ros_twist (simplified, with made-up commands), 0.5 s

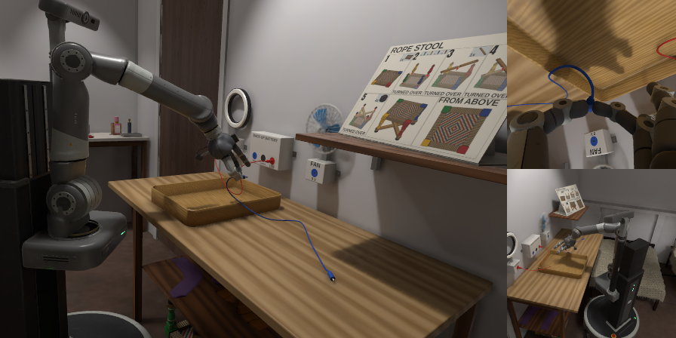R 543 240 140, 54 17 -82, -5 98 18, 4, tips 0 -16 159, 30 95 176, 0 11 161, -30 95 176. Base. Camera 569 -978 439, 2 98 -22, 100 0 8

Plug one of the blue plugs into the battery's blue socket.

twist: {linear: {x: -0.050, y: 0.209, z: 0.047}, angular: {x: 0.02, y: 0.03, z: 0.60}}
gripper: {position: 0.000}
thumb: {thumb_x: 0.000, thumb_y: 0.000, thumb_z: 0.000}
index: {index_x: 0.000, index_y: -0.003, index_z: 0.002}
middle: {middle_x: 0.000, middle_y: 0.001, middle_z: 0.002}
ring: {ring_x: 0.000, ring_y: -0.002, ring_z: 0.000}
cmd_vel: {linear: {x: 0.000, y: 0.000}, angular: {z: 0.000}}
